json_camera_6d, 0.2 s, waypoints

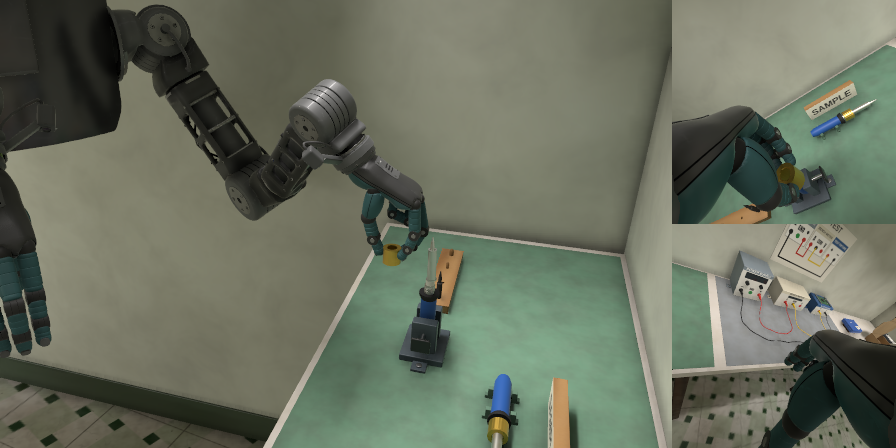R -310 82 626, 0 90 43, 53 37 -76, 96, tips 15 -12 123, 21 106 124, 4 106 125, -13 107 122. L 85 36 922, 2 90 43, -98 -7 18, 19, tips 15 -26 124, 25 -60 125, 6 -60 125, -10 -43 56. Base. Camera 633, 0 -90 -43
{"right": {"position": [-0.310, 0.082, 0.626], "rotation": [0.848, -0.227, 0.480, 0.531, 0.369, -0.763], "gripper": 0.096, "thumb": [0.015, -0.012, 0.123], "index": [0.021, 0.106, 0.124], "middle": [0.004, 0.106, 0.125], "ring": [-0.013, 0.107, 0.122]}, "left": {"position": [0.085, 0.036, 0.922], "rotation": [-0.189, 0.425, -0.886, -0.982, -0.065, 0.178], "gripper": 0.019, "thumb": [0.015, -0.026, 0.124], "index": [0.025, -0.060, 0.125], "middle": [0.006, -0.060, 0.125], "ring": [-0.010, -0.043, 0.056]}, "base": [0.000, 0.000, 0.000]}

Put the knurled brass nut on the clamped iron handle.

{"right": {"position": [-0.309, 0.082, 0.627], "rotation": [0.848, -0.228, 0.479, 0.531, 0.369, -0.763], "gripper": 0.096, "thumb": [0.015, -0.012, 0.123], "index": [0.021, 0.106, 0.124], "middle": [0.004, 0.106, 0.125], "ring": [-0.013, 0.107, 0.122]}, "left": {"position": [0.115, 0.000, 0.927], "rotation": [-0.033, 0.434, -0.901, -0.999, 0.010, 0.041], "gripper": 0.005, "thumb": [0.016, -0.044, 0.119], "index": [0.023, -0.052, 0.122], "middle": [0.005, -0.051, 0.121], "ring": [-0.010, -0.043, 0.056]}, "base": [0.000, 0.000, 0.000]}
